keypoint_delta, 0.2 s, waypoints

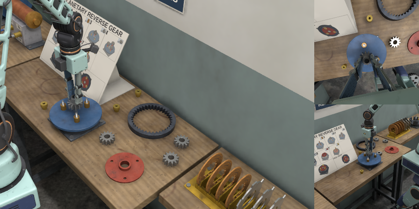R -226 813 1005, 1 100 0, 73 -1 -68, 27. Base. Camera 934, 5 64 77, 100 -7 0

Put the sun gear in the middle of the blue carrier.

R500503500507499493492499506
